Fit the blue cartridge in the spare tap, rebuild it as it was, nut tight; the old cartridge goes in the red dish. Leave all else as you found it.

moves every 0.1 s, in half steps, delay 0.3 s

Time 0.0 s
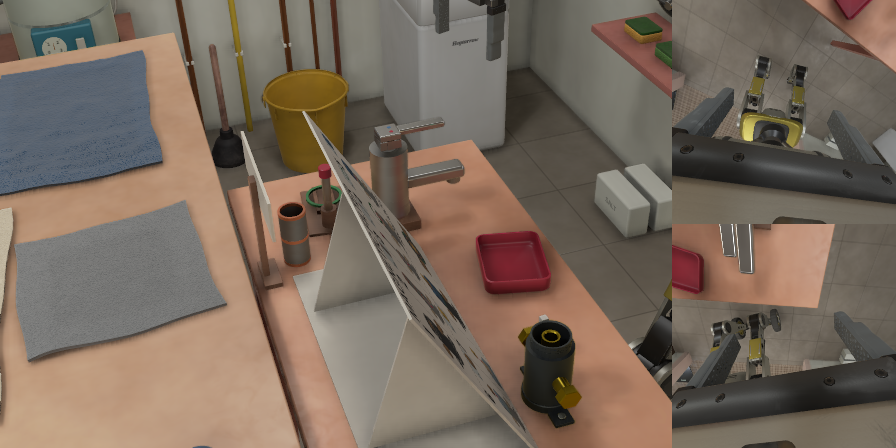C536 R541662570500600500447500585110e582613629 L611632504500600500447500585110e663590456

hold
B502500506
B506500520
R499500498 B511500539
R499500496 B515501553
R499500496 B517501560
L501500497 B516501558
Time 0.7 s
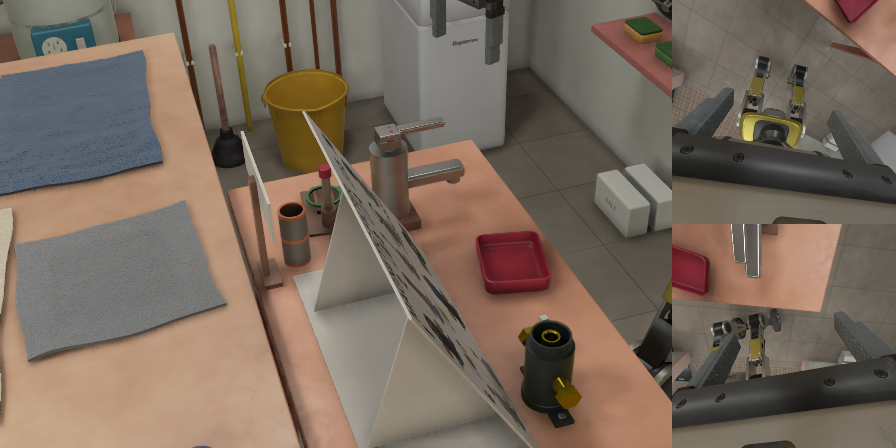C536 R539662564500600500444500583110e579613626 L612631502500600500444500583110e665590455

B513501549
B509500532
B504500513
R500500504 L500500504
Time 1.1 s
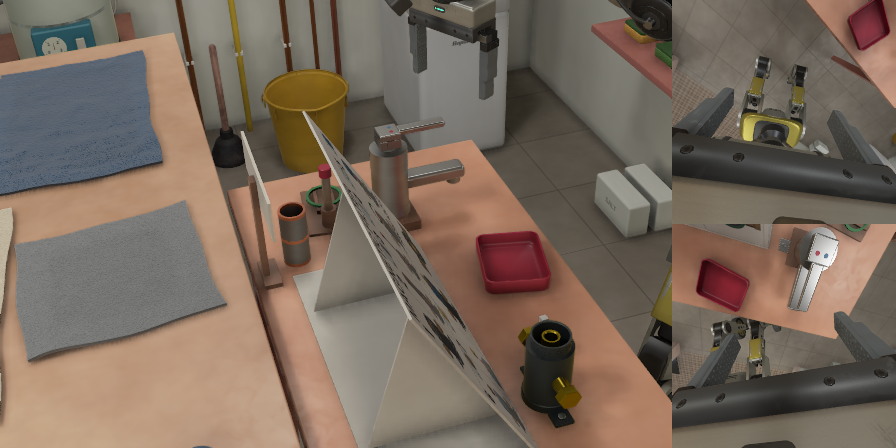C536 R532662537500600500431500572110e562613606 L614632488500600500431500572110e674590452

hold
hold
hold
hold
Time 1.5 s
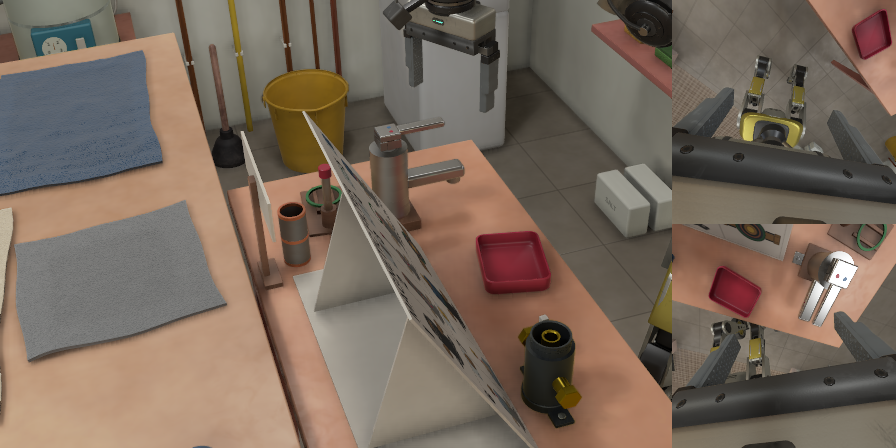C536 R531662532500600500428500570110e556613599 L615632485500600500428500570110e677590451

hold
R480502510500508500460
R460506518500518500460
R444512527500528500465
R438514529500534500500
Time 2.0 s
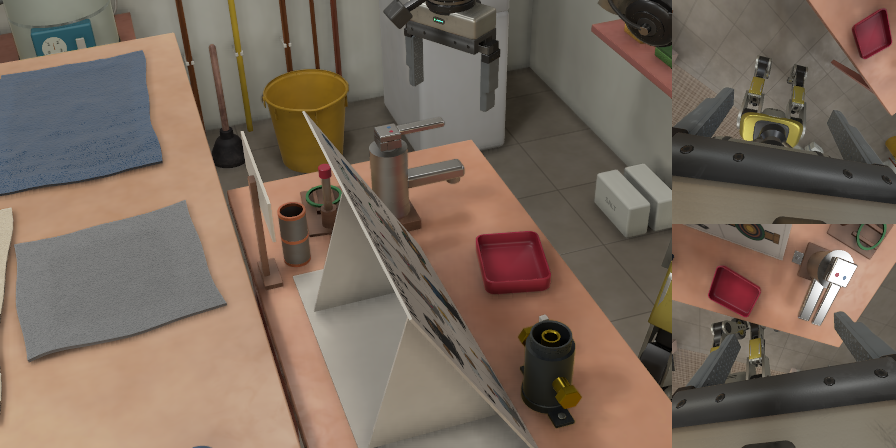C536 R531662532500600500429500570109e556613599 L615632485500600500428500570110e677590451

R442516527500536500500
R449518523500536500500
R458520519501534502500
R467520515501534502500
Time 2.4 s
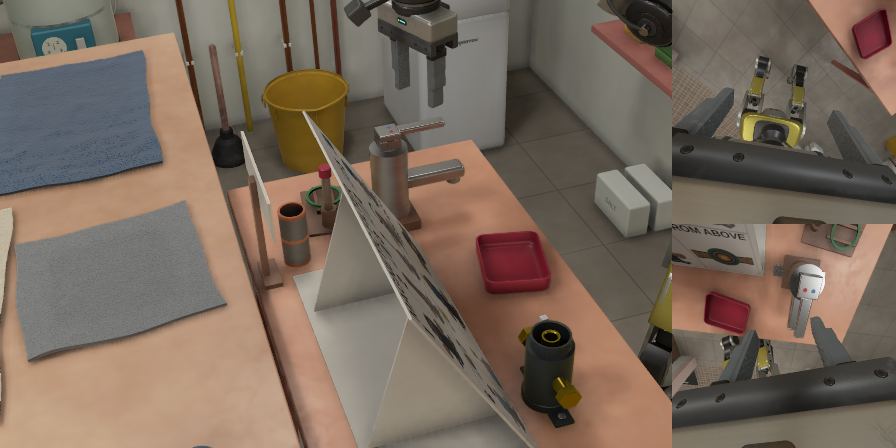C536 R519664537500600500445500584060e555615600 L615632485500600500428500570110e677590451

R478518511500528500500
R487512505500520500500
R494506502500512500500
hold
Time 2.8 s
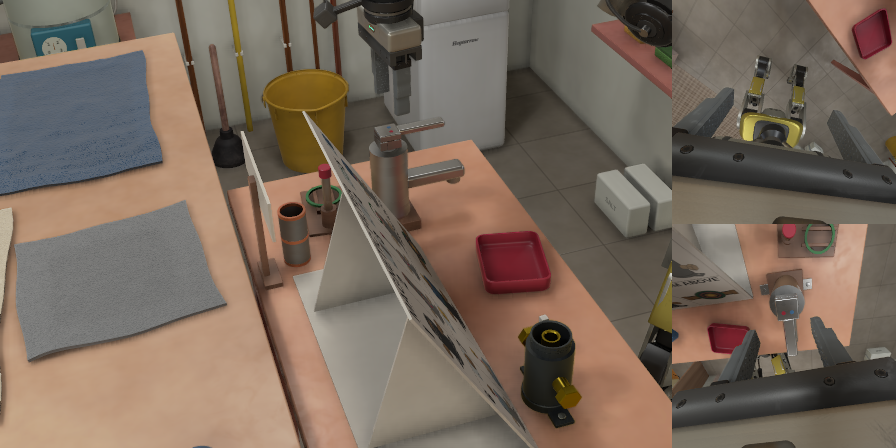C536 R511669541500600500468500595060e554616599 L615632485500600500428500570110e677590451

hold
R500520500
R498538501
R498554501
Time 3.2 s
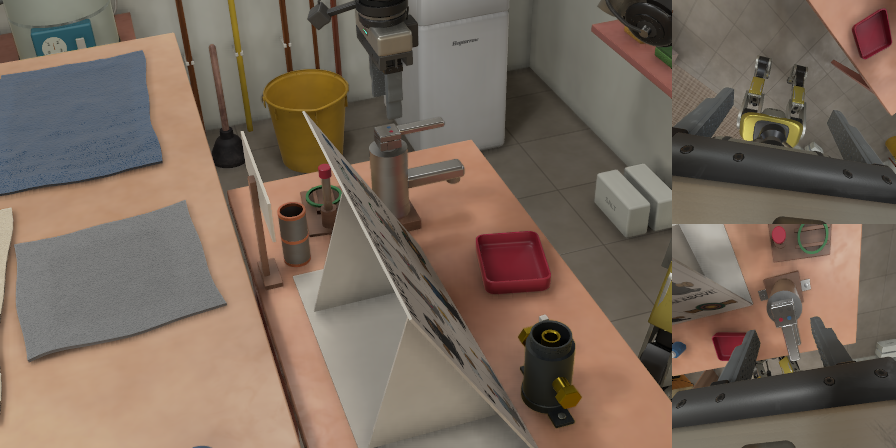C536 R510670542500600500475500597060e554617599 L615632485500600500428500570110e677590451

R498556501
R500552500
R500540500
R502522499
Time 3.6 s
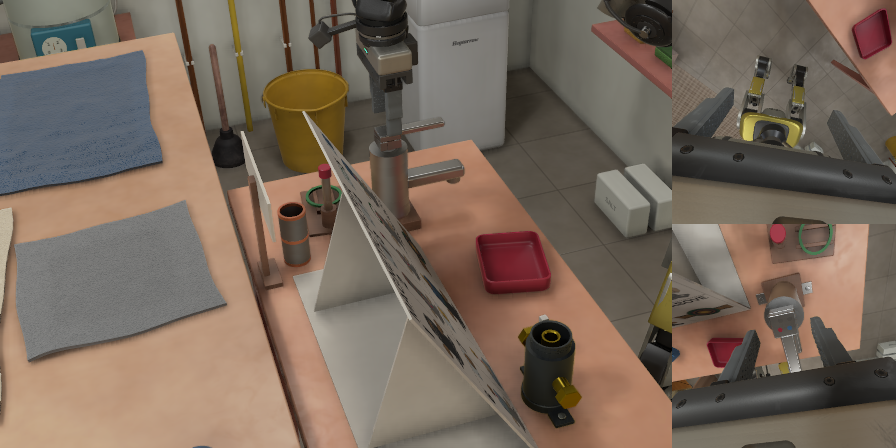C536 R510678542500600500475500597060e553619599 L615632485500600500428500570110e677590451

hold
hold
hold
R498498501500500500460
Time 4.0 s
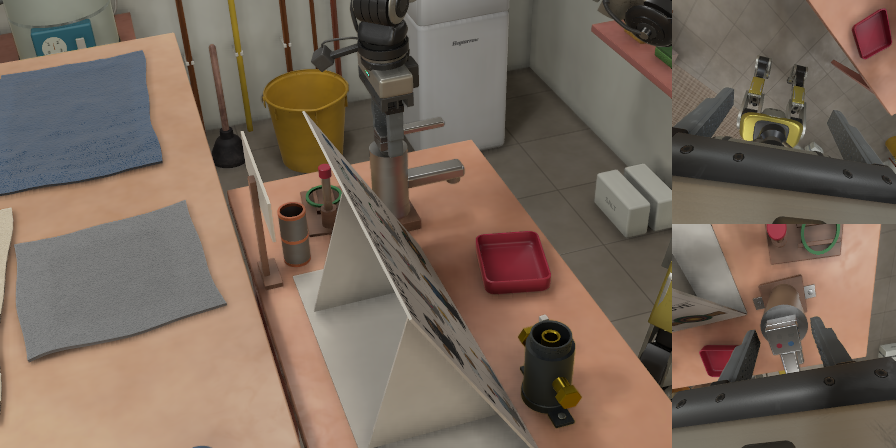C536 R510685542500600500475500597060e552622600 L615632485500600500428500570110e677590451

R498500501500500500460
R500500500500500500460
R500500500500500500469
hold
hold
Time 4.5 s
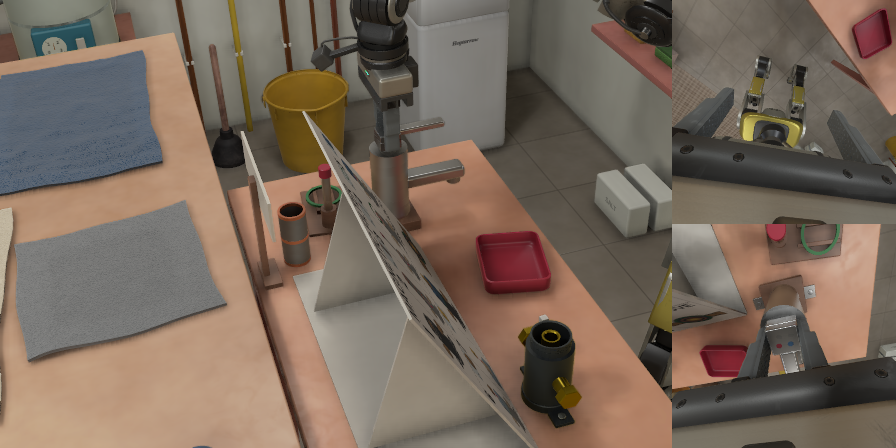C536 R510685542500600500475500597032e552622600 L615632485500600500428500570110e677590451

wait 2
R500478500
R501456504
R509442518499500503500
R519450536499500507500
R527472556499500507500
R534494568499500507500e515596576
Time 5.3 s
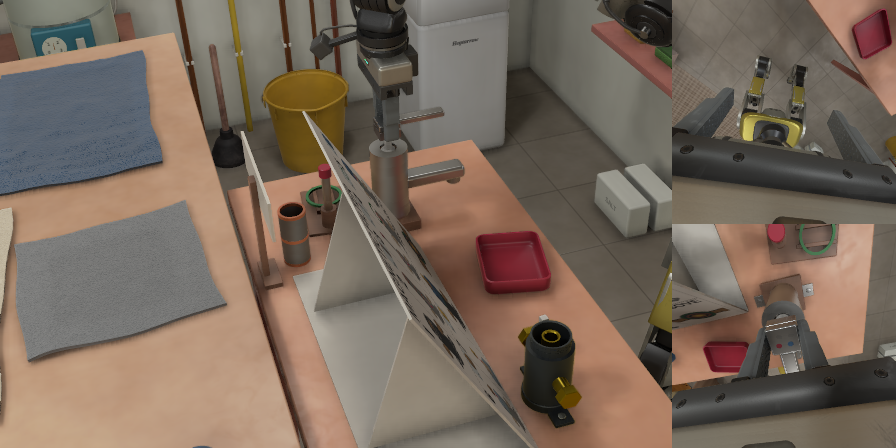C536 R510679542500600500475500597032e552621600 L615632485500600500428500570110e677590451

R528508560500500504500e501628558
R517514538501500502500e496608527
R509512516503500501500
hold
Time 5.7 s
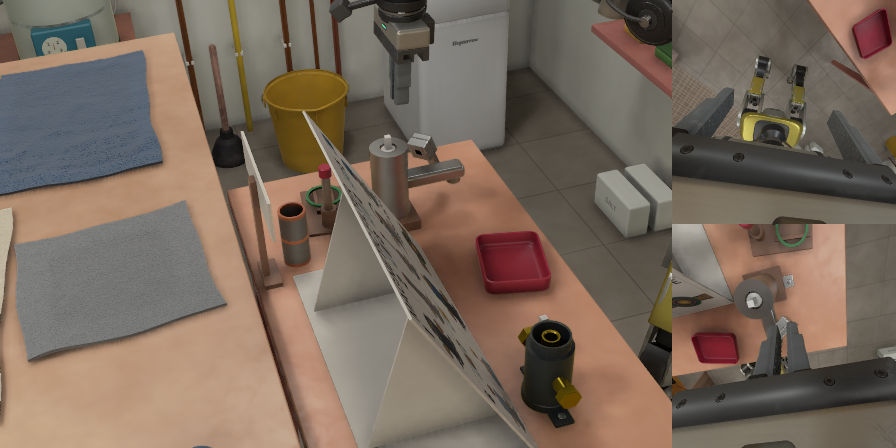C536 R516674554494600498475501597000e557631613 L615632486500600500428500570110e677590451

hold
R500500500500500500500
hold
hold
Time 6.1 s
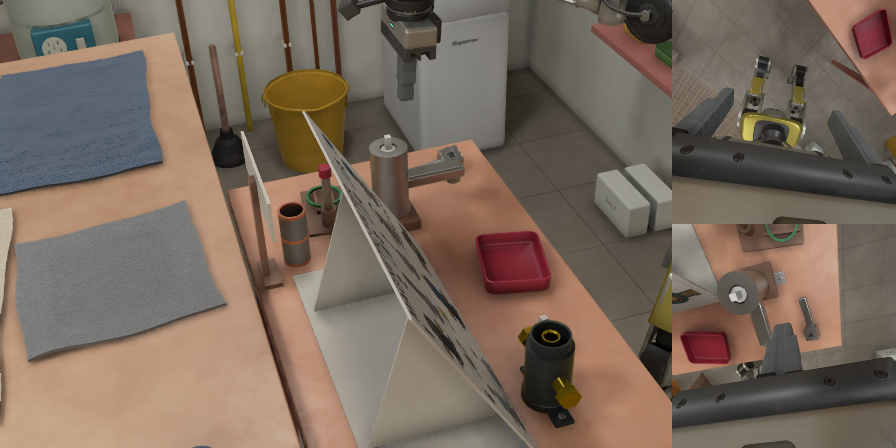C536 R517676557493600498474500597000e556646617 L615632485500600500428500570110e677590451

R513498521503500486540
R524496540507498474540
R525504535507498474540e499510503
R519514525505498481521e506490509
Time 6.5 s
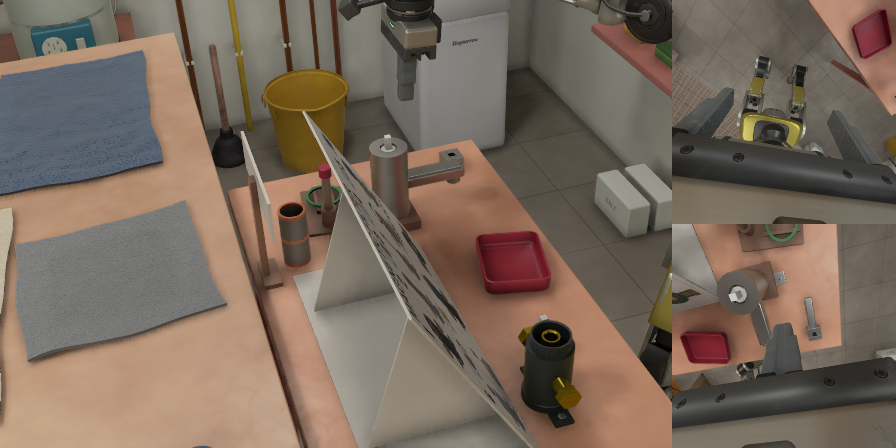C536 R517676558494600498474500597000e556646617 L615632485500600500428500570110e677590451

R515518522506500483500e510478509
R513520523506500483500e510480509
R513522521506500483500e506484504
R512520519504500483500e506484504
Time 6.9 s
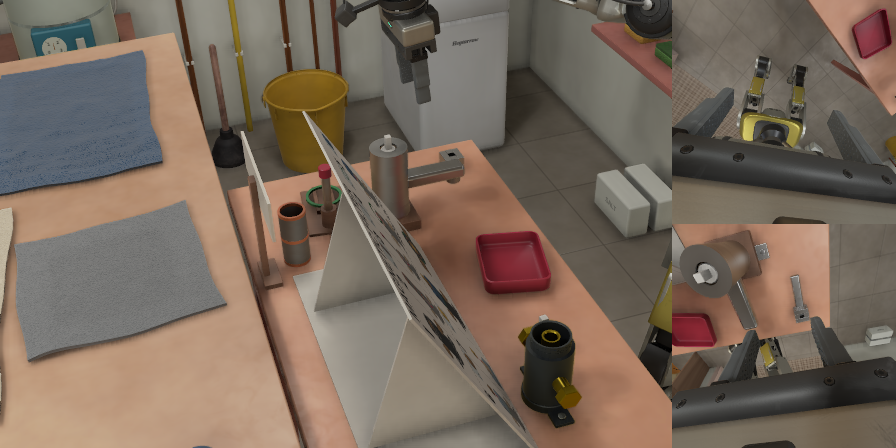C536 R522677565511599503473500596061e556647617 L615632485500600500428500570110e677590451

R514526518504498479500e499492498
R513536516507498475500e493508494
R512542514509498473500e486518486
R512542514509500473500e488506487
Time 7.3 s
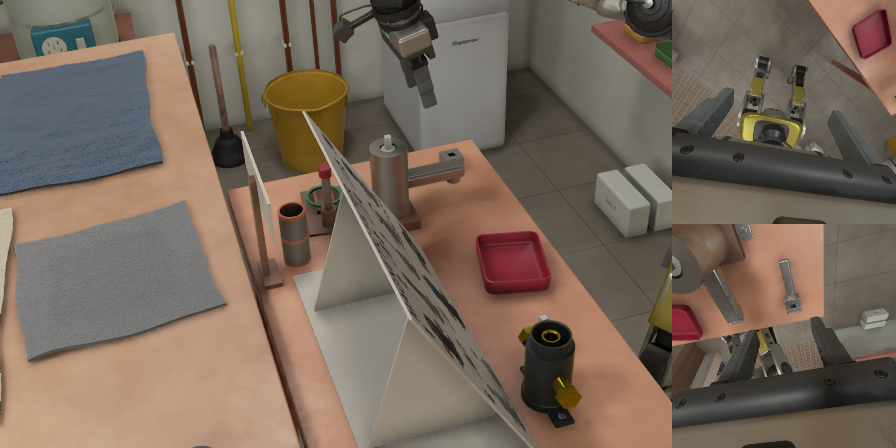C536 R525682569524597507473500596061e558643619 L615632485500600500428500570110e677590451

R514542514509500473500e489476483
R511540511509498473500e487450473
R509542507509498473500e478446457
R509544505508498471500e471456445
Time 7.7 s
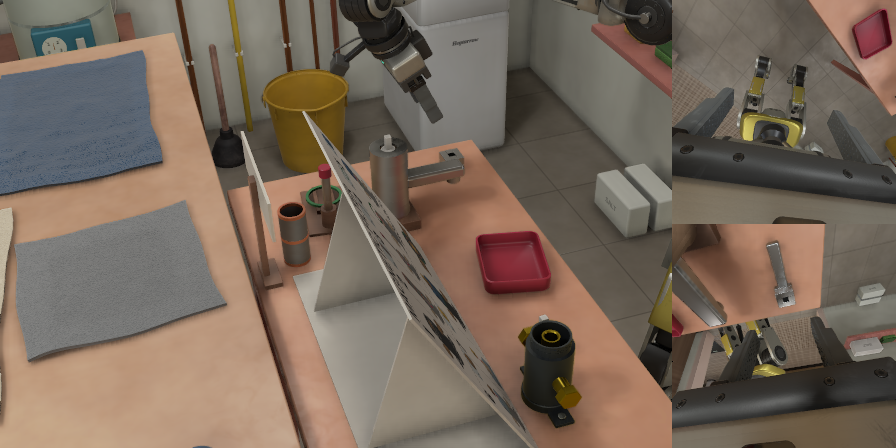C536 R527690572543590512472500596061e556645616 L615632485500600500428500570110e677591451

R507544506508500471500e469470439
R506544504507500474500e467490438
R505530502506498483500
R503514501
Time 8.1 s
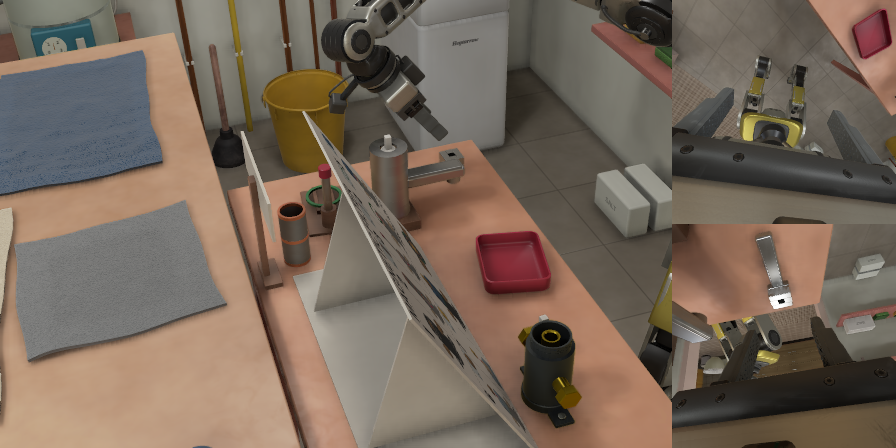C536 R529699574560578518471500596061e551635608 L615632485500600500428500570110e677590451

R501502502500500500500
hold
hold
R507514501
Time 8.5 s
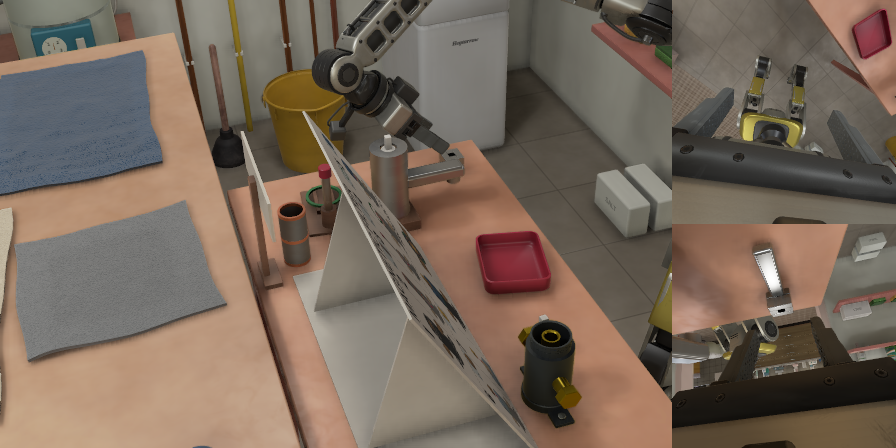C536 R530704574568571521470500595061e547633598 L615632485500600500428500570110e677590451

R519530505
R525540507
R525542507
R525542507
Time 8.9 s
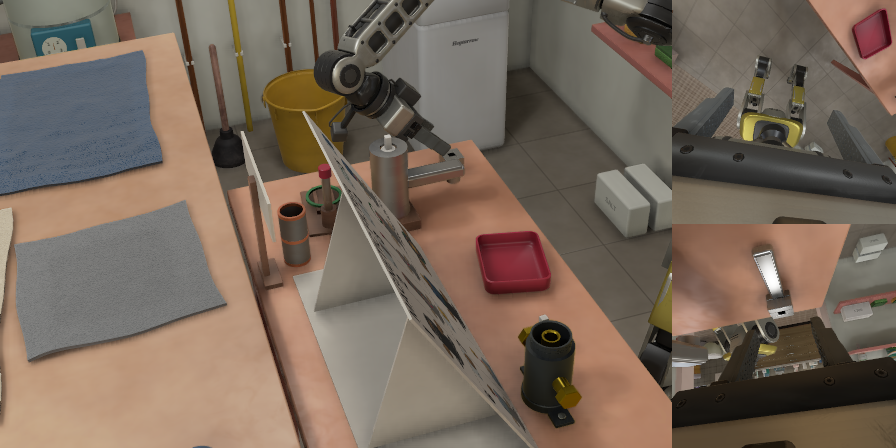C536 R531706574568571521470500596061e547634599 L615632485500600500428500570110e677590451

R525540507
R517526504
hold
hold
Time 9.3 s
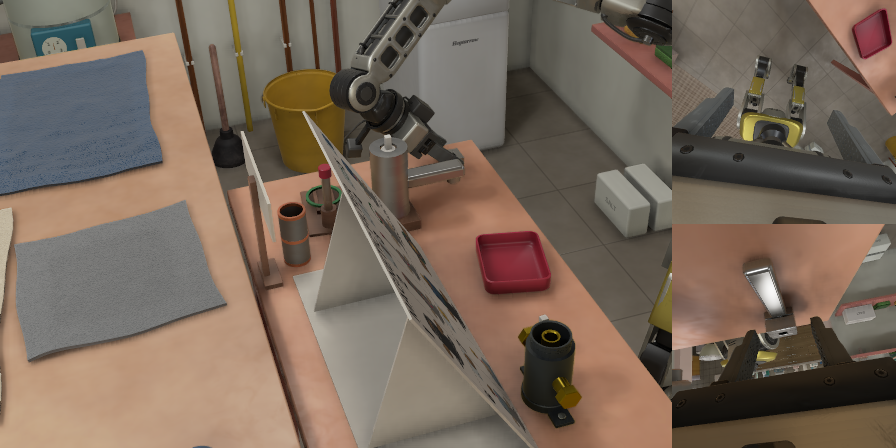C536 R537715576568571521470500596061e547637602 L615632485500600500428500570110e677590451

hold
R500500500500500500460
R500500500500500500460
R500500500500500500460
R500500500500500500490
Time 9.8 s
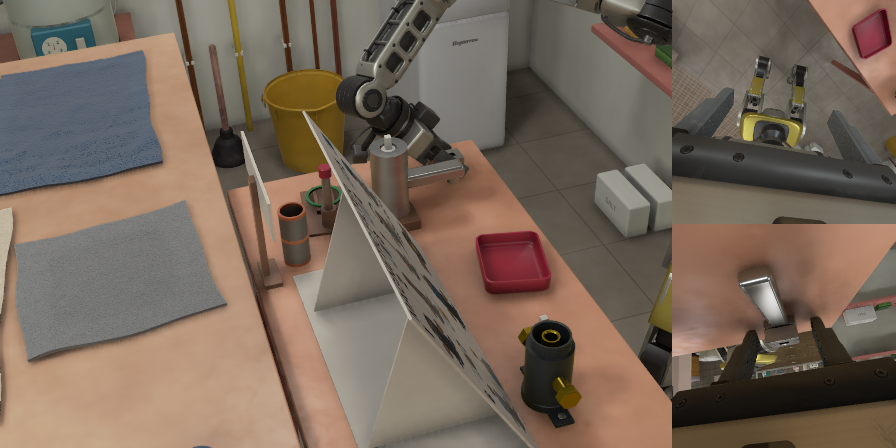C536 R538717576568571521470500596061e547639603 L615632485500600500428500570110e677590451

R500500500500500500490
R500500500500500500490
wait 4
R498486501497500510500
R496474500493498520500e529492545
R493476499491496527500e531478539
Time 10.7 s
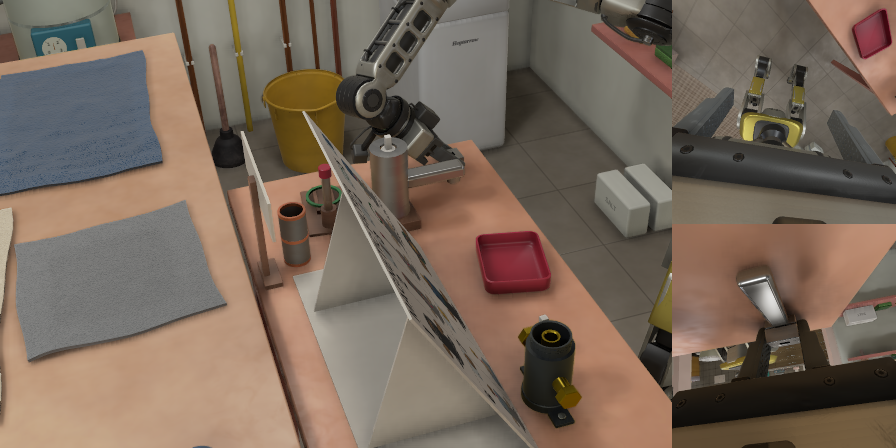C536 R538718576567571521470500596032e547639603 L615632485500600500428500570110e677590451

R490486497491496532500e530460527
R490492497489496532500e532448520
R491492499489496532500
R491492499489496532500
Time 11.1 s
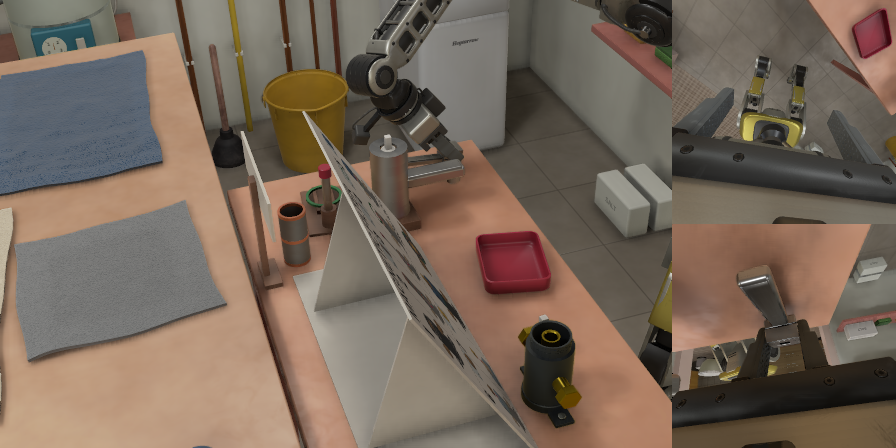C536 R537714576556581518469500595032e552637609 L615632486500600500428500570110e677590451

R484490498485496543500
R471486498477494565500
R466488501472492576500
R470498501473492567500e576456530
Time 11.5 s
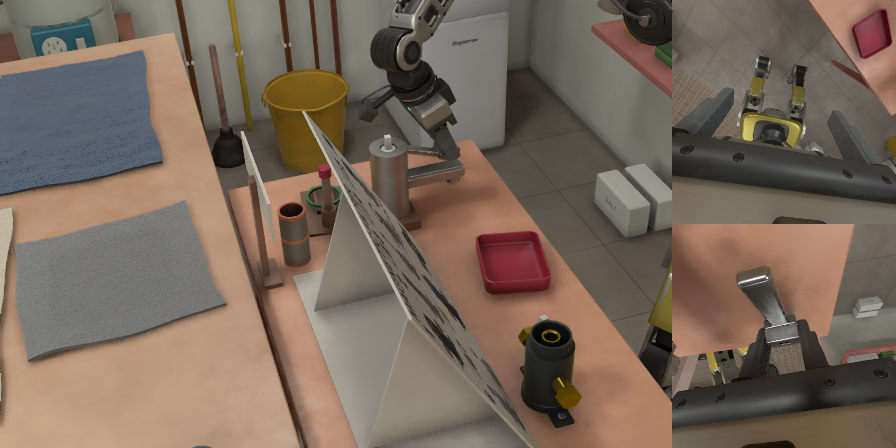C536 R535712576533594512466500594032e559626613 L615632485500600500428500570110e677590451

R473508498475492557500e555482525
R475510497478494552500e540490519
R483506496479494545500e536512531
R487506494480494542500e541548555
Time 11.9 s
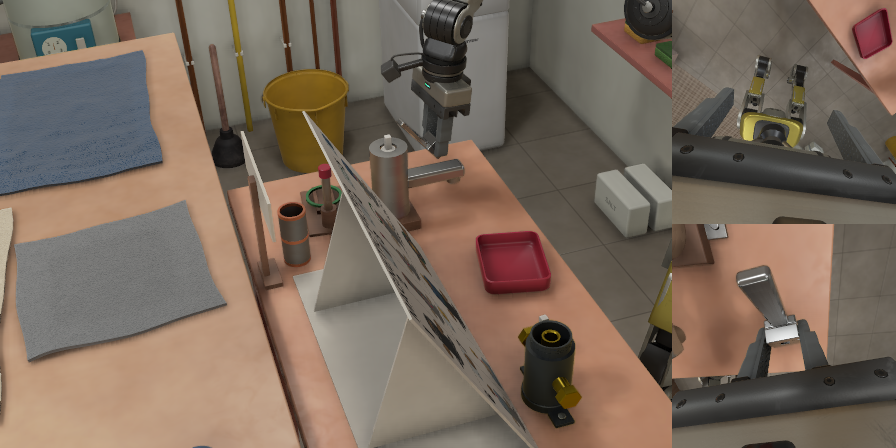C536 R529711576485599494461500592032e575612619 L615632485500600500428500570110e677590451

R489508494481494540500e548576567
R490508496481496540500e550584562
R490508497485496534500e545582549
R494512496489496526500e538576536
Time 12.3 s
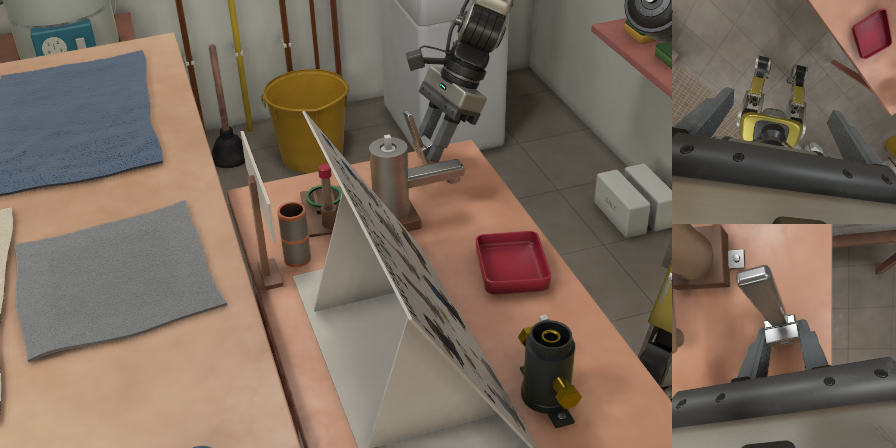C536 R525713575454586478457500590032e584615626 L615632485500600500428500570110e677590451

R497518497493498516500e519556520
R499520498e504532509
R500514500
hold
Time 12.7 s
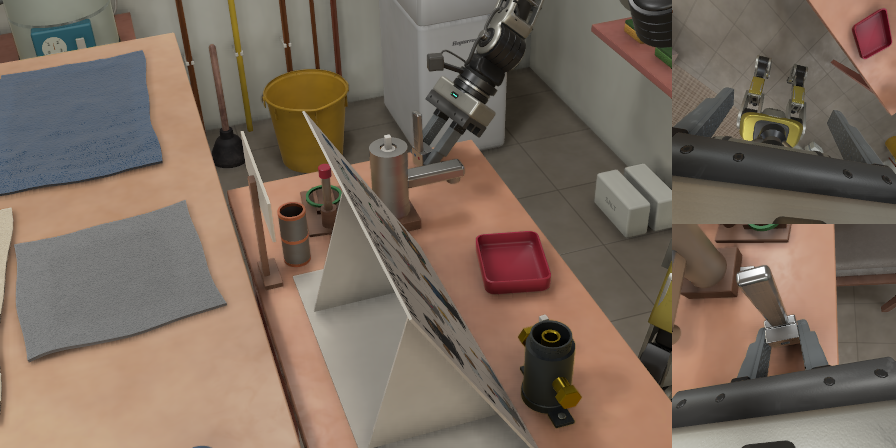C536 R524716574438571468455500589032e593632637 L615632485500600500428500570110e677590451

hold
R499502503499500498528
hold
hold
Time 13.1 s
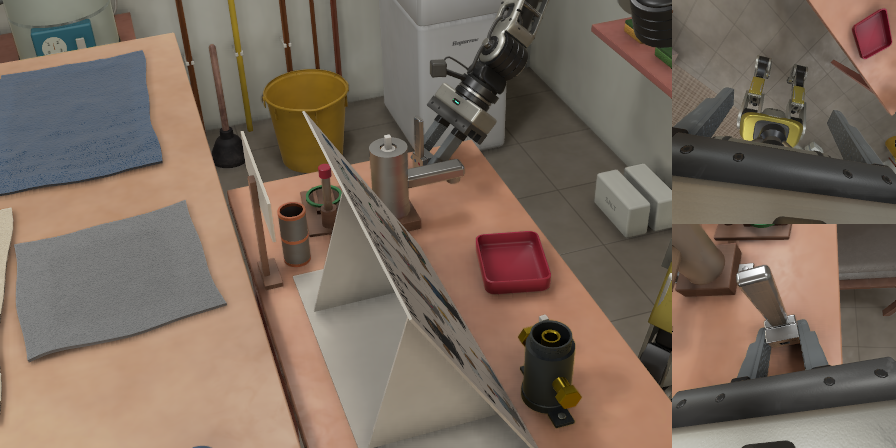C536 R524718574436570468455500589032e594637639 L615632485500600500428500570110e677590451

hold
hold
hold
R503496503506500493500
R507492506509500484500
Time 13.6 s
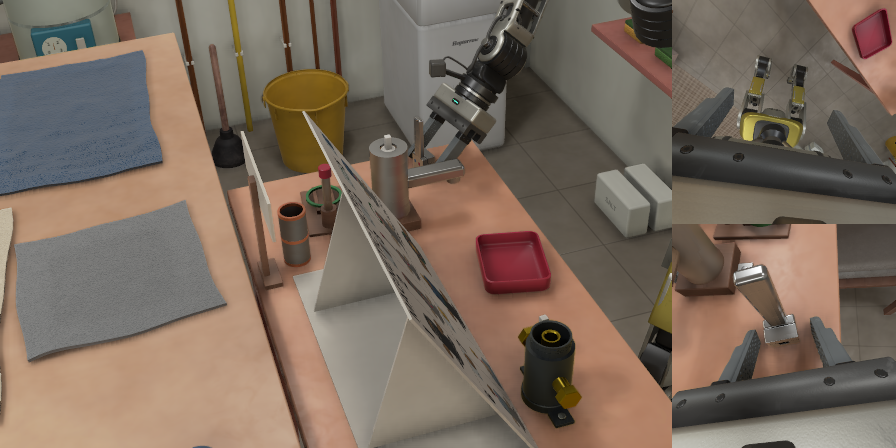C536 R524718574437571468455501589060e593636638 L615632485500600500428500570110e677590451

R510488504512500476500
R509484505515500473500
R508484503516500470500e455410436
R505486502515500468500e455420432
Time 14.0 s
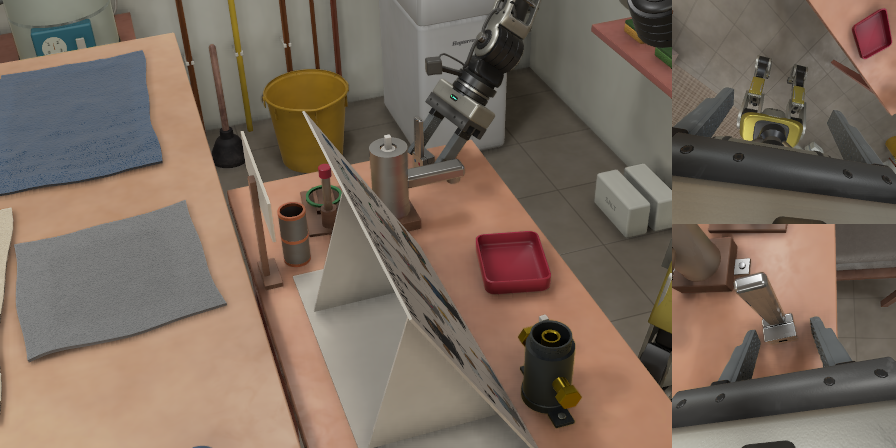C536 R525717575443577471455500589060e591631636 L615632485500600500428500570110e677590451

R502488499515500468500e460440436
R499488498514500471500e470468456
R499490496513500469500e475496480
R499490498515500468500
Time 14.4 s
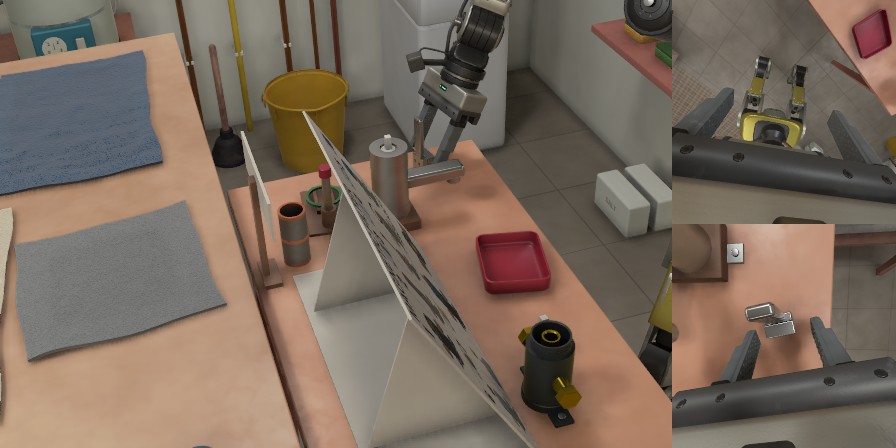C536 R526713576461590481455499589060e582612624 L615631485500600500428500570110e677590451

R499494496515500466500
R496496495515500468500
R494498496515500468500
R495500498515500468500
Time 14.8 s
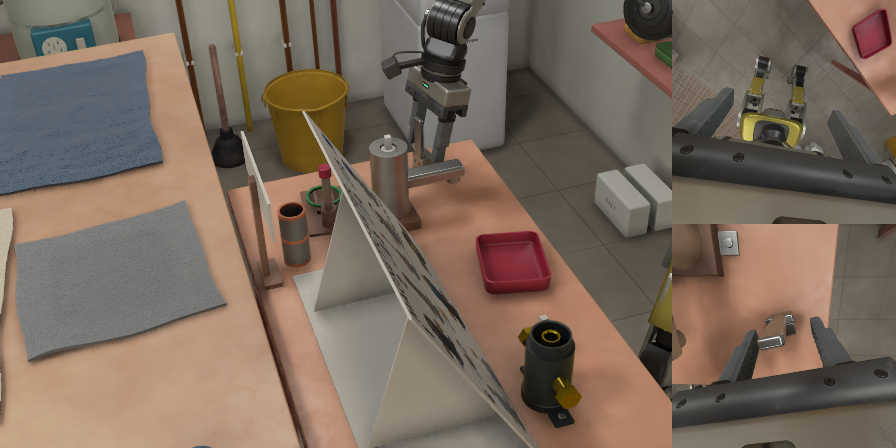C536 R525711576483598492455499589060e576610618 L615632485500600500428500570110e677590451

R495502498515500468500
R494504496516500470500
R495506498516500470500e450550477
R496508500518500469500e452542467
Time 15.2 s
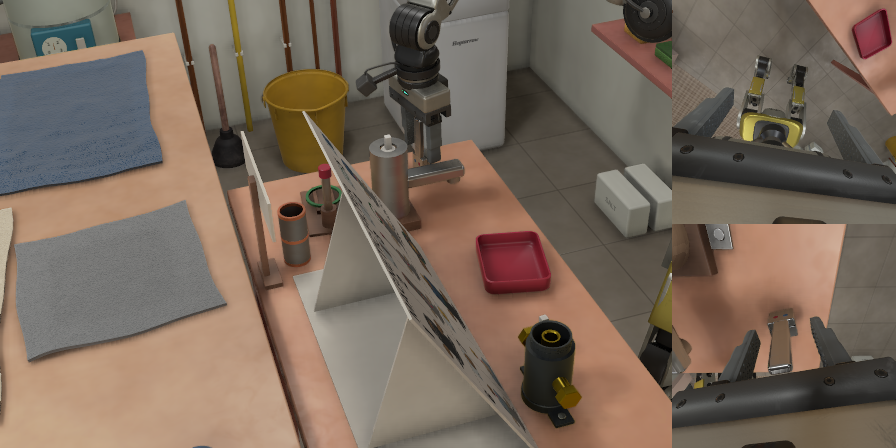C536 R524711575506600503454500589060e567617616 L615632485500600500428500570110e677590451

R498510501517500467500e454538460
R500512500515500468500
R503512501516500470500
R505514502516500470500
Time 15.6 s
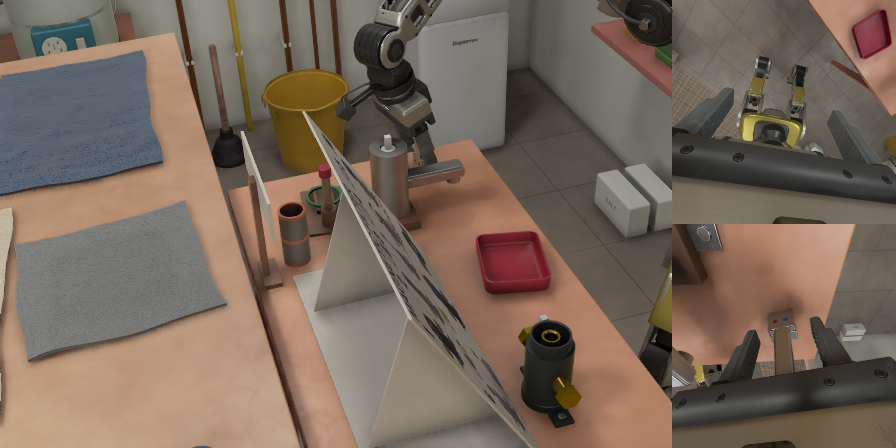C536 R523712574529595515454500589060e556627611 L615632485500600500428500570110e677590451

R507516501516500470500
R508516503514500471500
R509514505512500476500
R510512504510500481500
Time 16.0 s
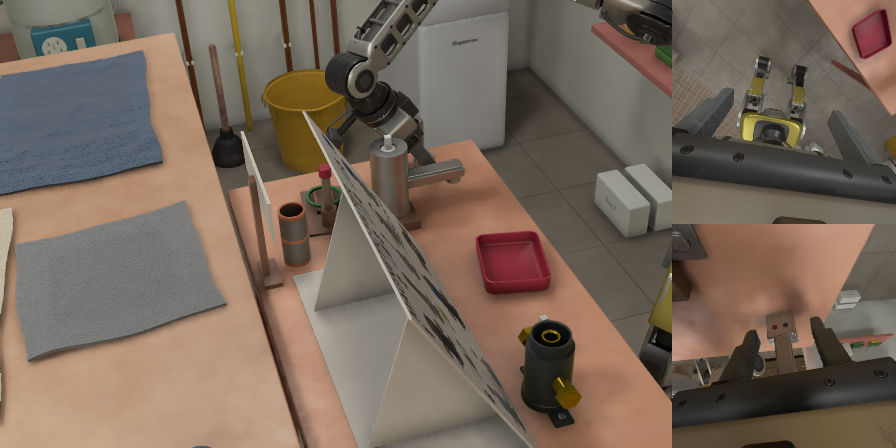C536 R524715575550583525455500589060e548632599 L615632485500600500428500570110e677590451

R508506503506500489500
R503502501
hold
hold
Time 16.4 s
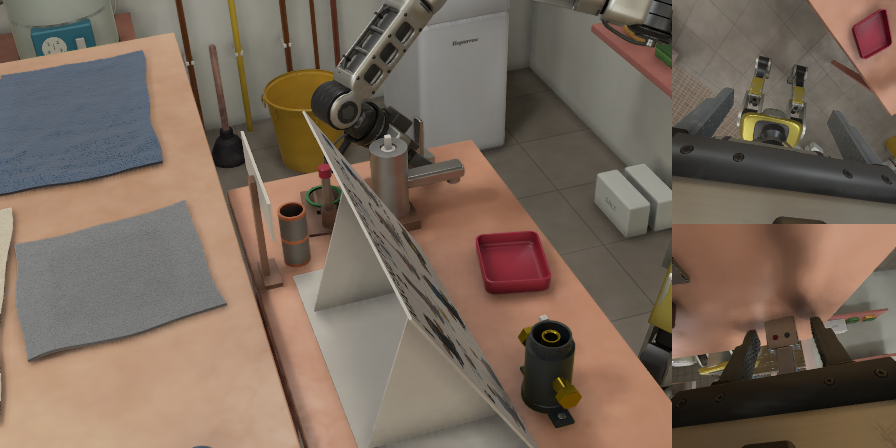C536 R526717575563571532455500589060e542636588 L615632485500600500428500570110e677590451

R500500500500500500460
R500500500500500500460
R500500500500500500460
R500500500500500500490
R500500500500500500490
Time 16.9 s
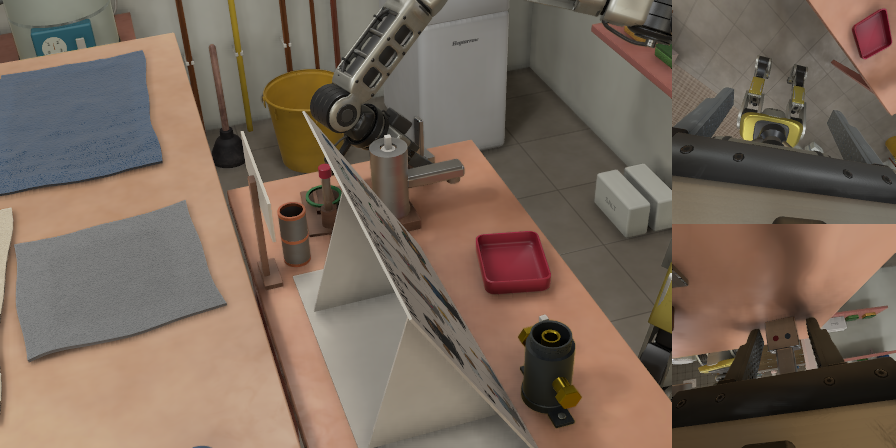C536 R526717575563571532455500589036e542636587 L615632485500600500428500570110e677590451

R500500500500500500490
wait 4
R498488501494500511500
R496476500489500522500
R497478499485500527500
R497488499486500529500e534498575
R497494497486500529500e537512576
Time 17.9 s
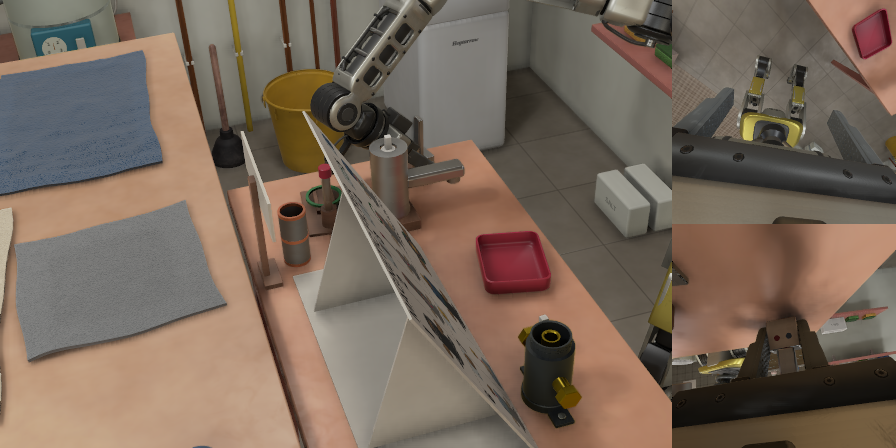C536 R526717575561573531455500589032e543635589 L615632485500600500428500570110e677591451

R494494496486500529500e536508563
R496492495486500529500e537490550
R496490495483500533500e541454533
R499490496481500538500e550426523
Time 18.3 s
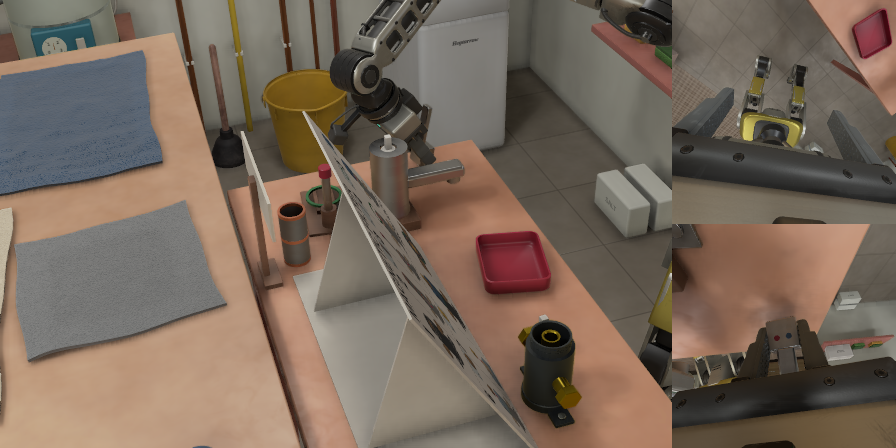C536 R525713575544587522455500589032e550634605 L615632485500600500428500570110e677590451

R500490500480500540500e558422522
R501490502477500546500
R499494503473500556500
R501498504468500566500e589450535
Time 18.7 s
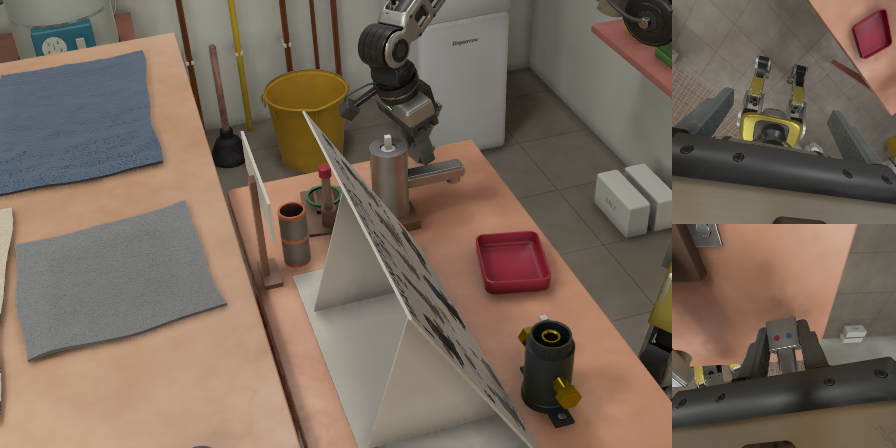C536 R524712574521597511454500589032e559626613 L615632485500600500428500570110e677590451

R504500500469500558500
R503502497476500542500
R501504497483500533500
R501504497484500530500
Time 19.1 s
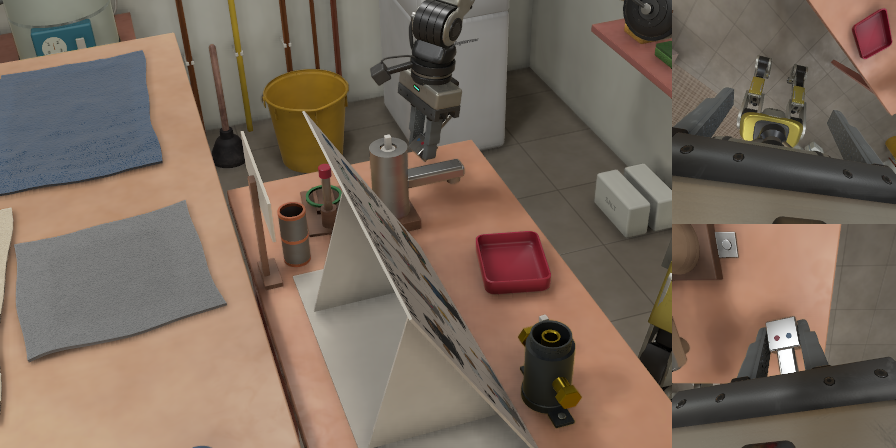C536 R524711575480598492455498589032e575612619 L615632485500600500428500570110e677590451

R499504498484500530500e544564562
R497506499484500535500e550580562
R495506498483500537500e556592559
R495504498481500540500e561602551
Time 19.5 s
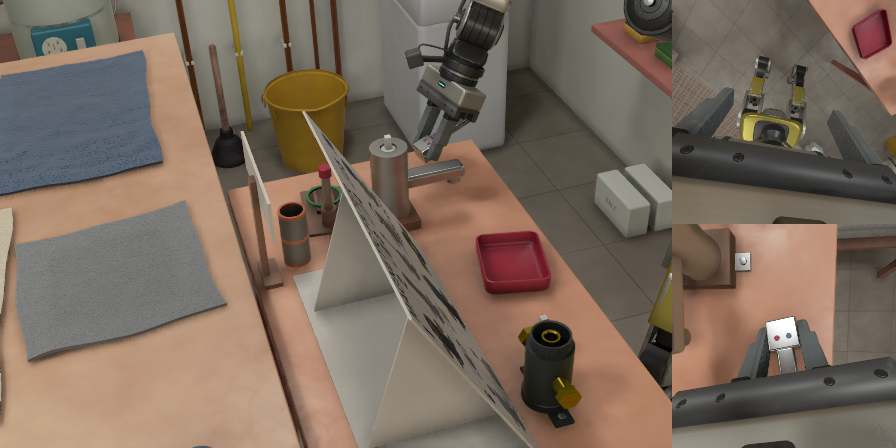C536 R525712574455586477455500589032e584614626 L615632485500600500428500570110e677590451

R495504498483500537500e564602541
R497510499486500529500e553590526
R497516499490498519500e536568514
R499520498
